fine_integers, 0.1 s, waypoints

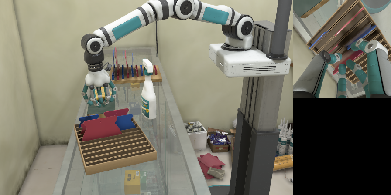R 715 281 177, -5 -7 -100, -15 99 -6, 16, tips 0 -14 147, 42 -14 147, 10 14 147, -10 14 147, -42 -14 147. Base. Camera 590 1444 696, -5 -92 -40, -100 7 -2
71544,28056,17667,2358,-30773,982,1582,0,-1395,14682,4225,-1396,14685,999,1391,14699,-970,1353,14704,-4239,-1385,14699,0,0,0

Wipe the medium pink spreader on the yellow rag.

71912,32200,16310,4012,-31146,942,1588,0,-1393,14685,4256,-1411,14692,1001,1364,14705,-966,1367,14711,-4267,-1404,14706,-5,-37,-3
